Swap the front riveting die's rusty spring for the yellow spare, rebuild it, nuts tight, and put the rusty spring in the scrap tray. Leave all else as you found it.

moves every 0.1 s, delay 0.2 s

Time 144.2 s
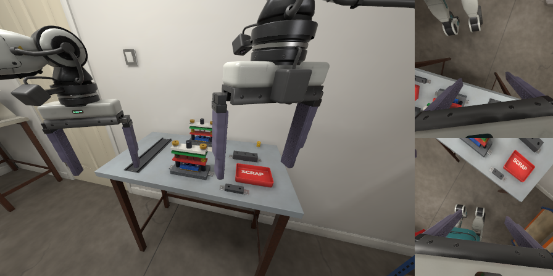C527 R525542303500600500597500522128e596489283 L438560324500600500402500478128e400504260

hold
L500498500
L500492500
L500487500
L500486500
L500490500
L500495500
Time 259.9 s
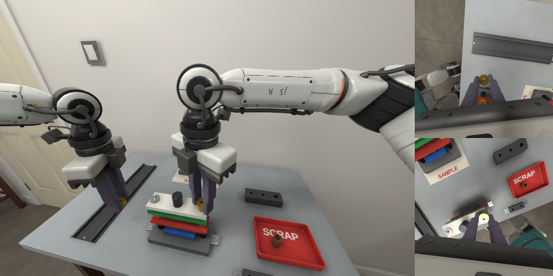C527 R500573307500600500556500417027e575508306 L444577316500600500485500599027e400499255

R499500500500558500500 L499483505500494500500
R499500500500558500500 L499492503
R499500500500557500500e499485490
R500500500500557500500
R500500500500558500500
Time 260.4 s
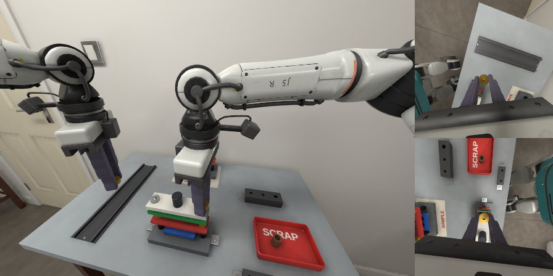C527 R500573307500600500445500417027e575500301 L443566318500600500473500596027e403496255

R500500500500558500500e497482487
R499500500500557500500
R499500500500557500500
R500500500500557500500
R500500500500557500500e492482483
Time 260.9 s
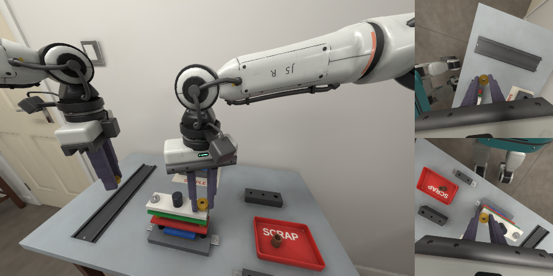C527 R500573307500600500400500499027e573491295 L443566318500600500473500596027e403496255

R500500500500558500500
R500500500500558500500
R500500500500553499500
R500500500500533499500
R500500500500512500500
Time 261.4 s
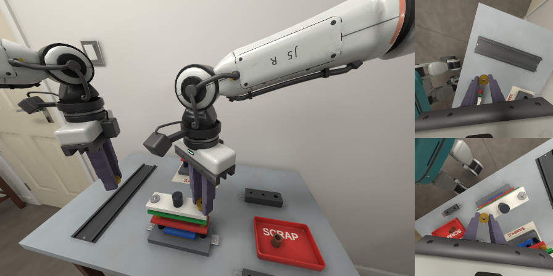C527 R500573307500600500451500587027e568482286 L443566318500600500473500596027e403496255

hold
hold
R500500500500500500517
hold
hold
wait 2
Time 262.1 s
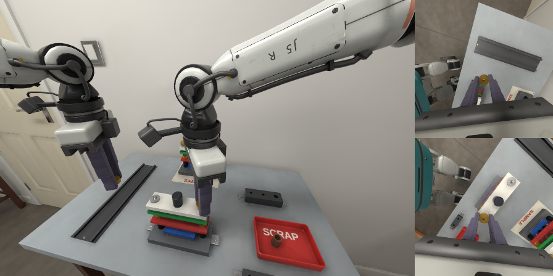C527 R500573307500600500470500595027e567481284 L443566318500600500473500596027e403496255

hold
R500498500 L501499499
R500489500 L509494498
R501479500 L520490496
R507476498 L538492493
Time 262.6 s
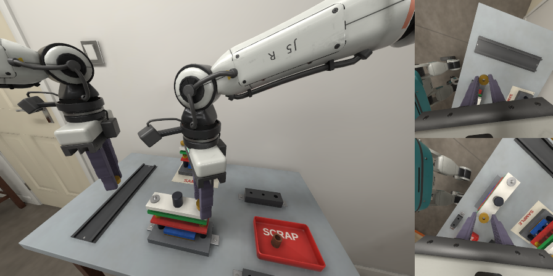C527 R500571307500600500469500595044e568481284 L445565318500600500473500596027e404495255

R516479496 L552498490
R533486493e535501493 L552506490
R548492491e553512498 L542513492
R550497491e556518498 L524516495
R545500491e548520498 L509515498
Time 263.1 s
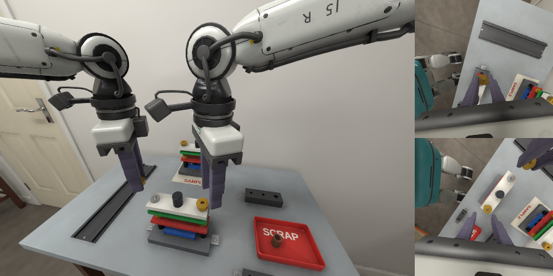C527 R511562305500600500469500595044e584481280 L466565314499600500473500596027e416491260

R532501493e534519500 L500509500
R520502496e520513500
R509502498e507505500
Re501501500
Le503497499
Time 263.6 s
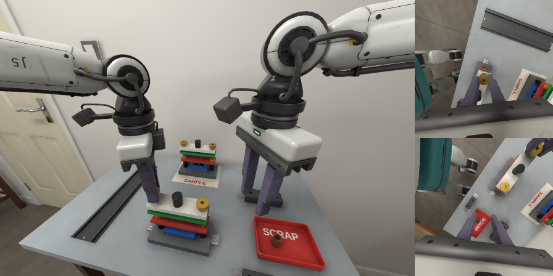C527 R529562302499600500469500595044e601489279 L470570313500600500473500596027e416492261

hold
hold
L500502500500489500500
L501504500500480500500
L501505499500486500500
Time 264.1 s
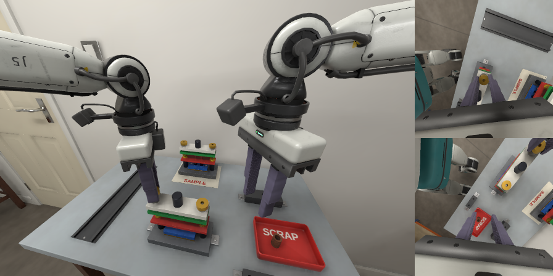C527 R529562302500600500469500595044e601489280 L470571313500600500467500594027e417491261

L500505499500499500500
L500503500500524500500
L501501500500547500500
L500501500500558500500
L500501500500560500500
